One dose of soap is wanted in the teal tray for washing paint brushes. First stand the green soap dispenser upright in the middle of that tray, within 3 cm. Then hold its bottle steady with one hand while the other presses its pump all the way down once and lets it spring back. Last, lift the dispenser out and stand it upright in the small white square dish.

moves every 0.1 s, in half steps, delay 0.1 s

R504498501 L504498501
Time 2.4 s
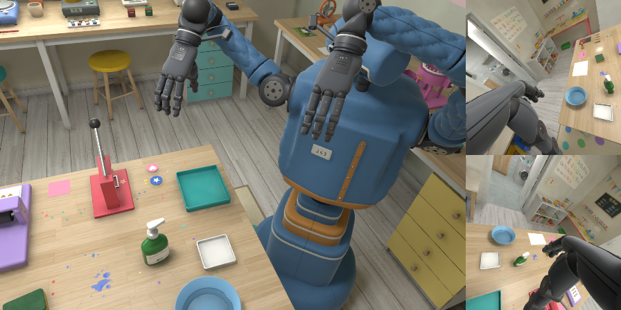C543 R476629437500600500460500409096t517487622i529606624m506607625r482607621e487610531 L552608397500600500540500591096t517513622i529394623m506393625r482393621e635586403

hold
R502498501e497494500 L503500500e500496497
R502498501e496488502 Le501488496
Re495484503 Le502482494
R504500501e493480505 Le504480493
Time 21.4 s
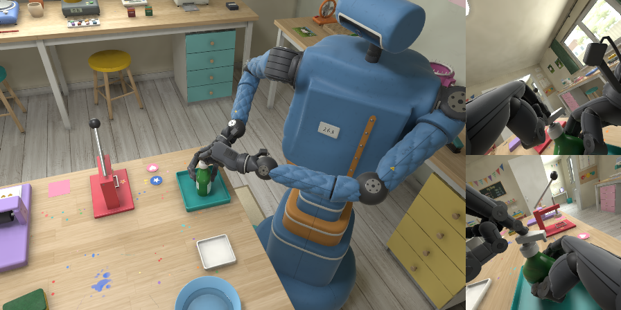C543 R487722457498554416400501503043t516516624i526575624m506575625r485574621e532673567 L488697455433569529566572481000t524456580i524449625m506456575r487460567e607676409

hold
L500518500
L500520500i500506498
hold
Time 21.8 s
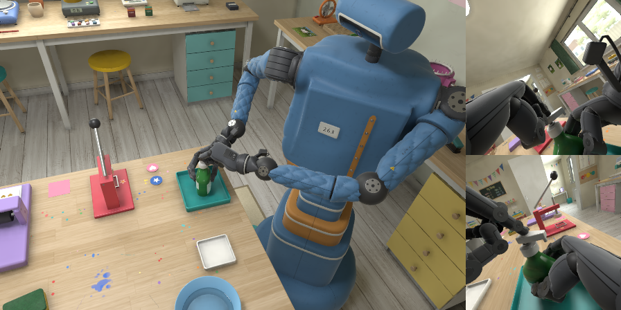C543 R487722457498554416400501503043t517516624i526575624m506576625r485574621e532673567 L488698455433568530566573481000t524456580i524447626m506456575r487460567e607676410

L501520498i499507498
Li499508497
Li499510497
L501516498i499511496
L501504498i499512496
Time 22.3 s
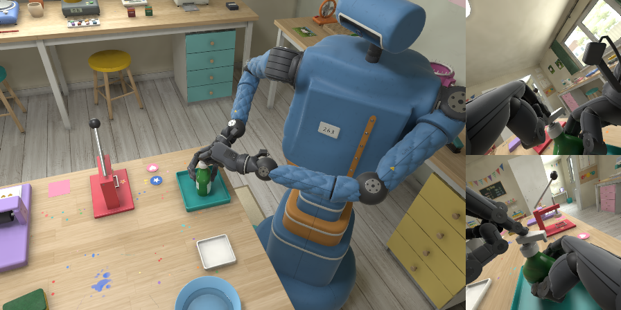C543 R487722457498554416400501503043t517516624i526575624m506576625r485574621e532673567 L488698455433568530566573481000t524456580i524449625m506456575r487460567e607676410

L501486498i499512495
L500460500i499512495
Rt505538489i498479495r501493498 L503436500i499509496
L507418495500498500500
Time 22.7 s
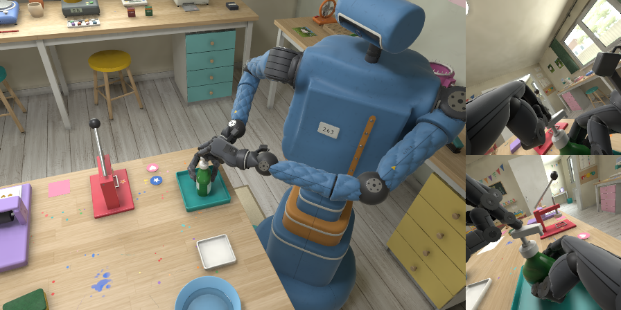C543 R487722457498554416400501503043t516516624i526574624m506575625r485574621e532674567 L487692455434570529567572481000t524457581i523455623m506456575r487460567e606674408

R503494503 L512412489500496500500i500501500
R503480503 L522416474501494496500i500499500
R501460498e492486506 L534422461501490493500i500499501
R503440484500498500500e479486503 L541430446502486491500i500498501e527460447
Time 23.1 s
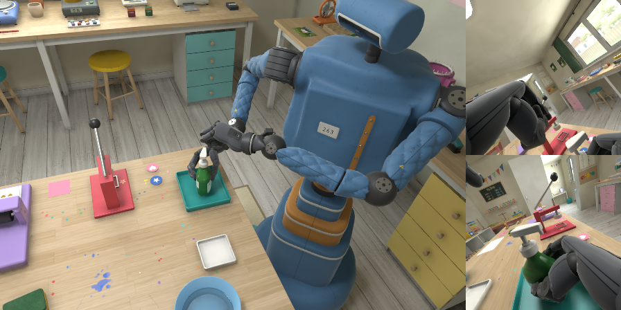C543 R487720457498554416400501503043t517516624i526575625m506575625r485574621e532673568 L491674451435571526569570484000t524457581i523454623m506456575r487460567e607667401

R503434469499494502500e453486493 L545436439505484491500e531442440
R510458437499486502500e421508469 L546440434504482490500e535428438
R513486408500482500500e405534439 L548442436504482490500e537414439
R514500396500480500500e405542420 L545446439504484490500e539418449
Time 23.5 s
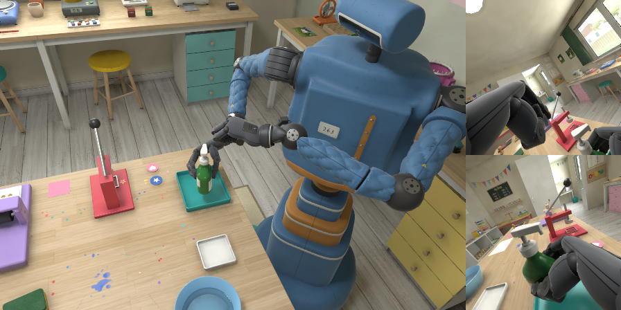C543 R489710446504554416400501496043t517516624i526575625m506575625r485574621e523671565 L500661437437575520576565495000t524456580i524452624m506456575r487460567e614655388

R518500394500478500500e413538414 L541448443502486491500e537444463
R521498396500478500500e425534409 L534458458501488493500
R522500398500478500500e436532405 L524472473502492494500
R524500396500478500500e449532403 L513486488
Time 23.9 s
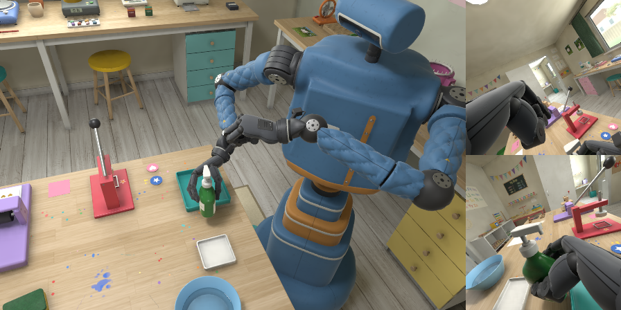C543 R492711423517554418402501481043t517516624i526575625m506575625r485574621e504680547 L508651425440578515580560504000t524456580i524452624m506456575r487460567e622643380

R525500398500478500500e460530402
R527498402500478500500e471526406
R528498410500480500500e481524412
R525498432500486500500e489518430 L503496503
